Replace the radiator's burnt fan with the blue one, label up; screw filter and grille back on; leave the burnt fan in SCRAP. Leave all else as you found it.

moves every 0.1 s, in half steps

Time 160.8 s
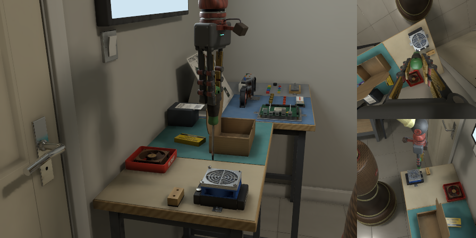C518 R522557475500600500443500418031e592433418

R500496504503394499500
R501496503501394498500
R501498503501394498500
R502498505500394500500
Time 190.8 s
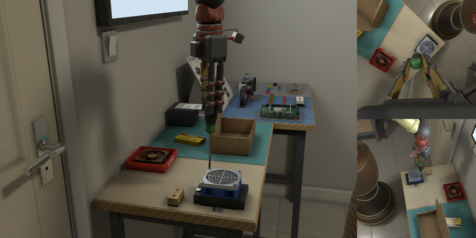C518 R521565478500600500534500406031e587436422

R503506497499606502500
R503504497499610502500
R503504497499612502500
R503504497499612502500
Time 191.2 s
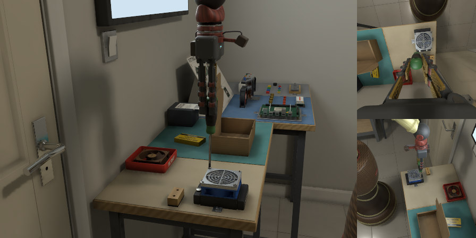C518 R521565478500600500456500410031e587436422

R503504497499612502500
R503504497499612502500
R503504499499612502500
R501504498499612502500
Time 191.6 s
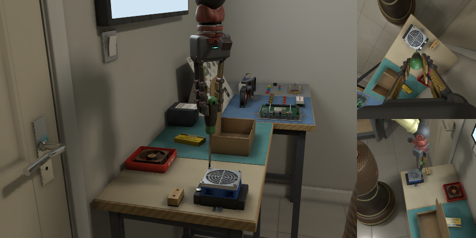C518 R521565477500600500405500469031e587436422

R501504498499612502500
R501504498499612502500
R503504499501614503500
R503504499501614503500
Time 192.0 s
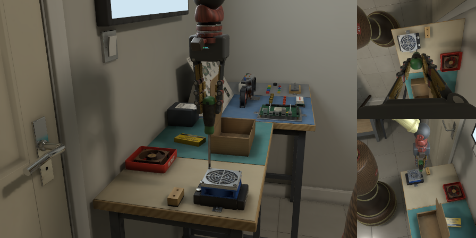C518 R521565477500600500412500547031e587436422

R503504499501614503500
R503504499500608500500
R503504499500572500500
hold
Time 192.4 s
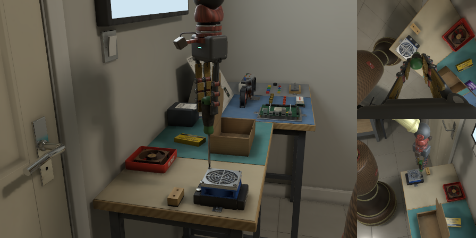C518 R520565477500600500452500588031e587436422

hold
hold
R504470500
R504442500499508502500
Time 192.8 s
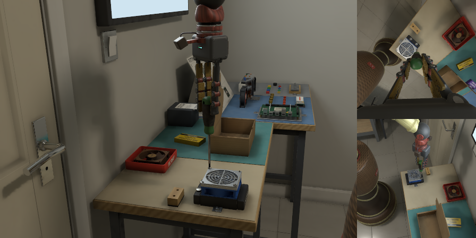C518 R521564477501600500453500588031e588436422

R503430503498508505500
R510452507497508512500
R515492524493510521500
R519508546491516529500
